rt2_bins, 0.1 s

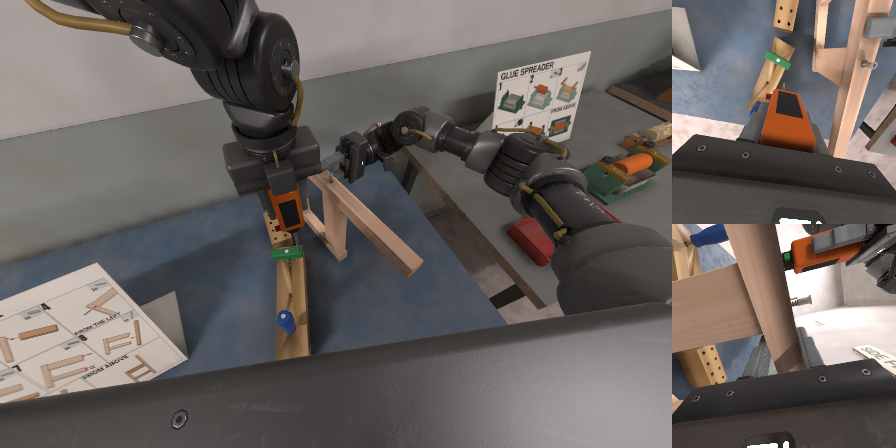R 512 -27 274, -50 87 0, 0 0 100, 36. L 368 36 355, 0 0 -100, 24 -97 0, 42. Base. Camera 120 -10 658, 56 -8 -83, -14 -99 0

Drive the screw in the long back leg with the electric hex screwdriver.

0 128 128 128 128 128 128 195 138 120 145 128 128 138 181 128 128 128
